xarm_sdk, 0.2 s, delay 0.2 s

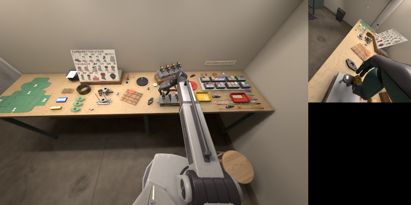R 605 316 978, -1 -1 -100, -13 99 -1, 28, tips 15 26 122, 24 69 123, 7 69 123, -8 31 78, -18 32 70. Base. Camera 22 196 1678, 54 19 -82, 34 -94 0
arm.set_servo_cartesian([605.4, 315.8, 977.5, -179.6, -0.7, -172.6])
arm.set_gripper_position(254)
arm.move_thumb(14.9, 26.1, 122.2)
arm.move_index(24.0, 69.2, 122.6)
arm.move_middle(6.7, 68.6, 122.9)
arm.move_ring(-8.5, 31.4, 78.5)
arm.move_little(-18.4, 32.4, 70.5)
base.move(0.0, 0.0, 0.0)

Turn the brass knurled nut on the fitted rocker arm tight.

arm.set_servo_cartesian([606.1, 316.8, 978.4, -180.2, -0.5, -125.9])
arm.move_thumb(14.8, 26.2, 122.2)
arm.move_ring(-8.5, 31.3, 78.2)
arm.move_little(-18.1, 32.7, 70.9)
base.move(0.0, -0.1, 0.0)
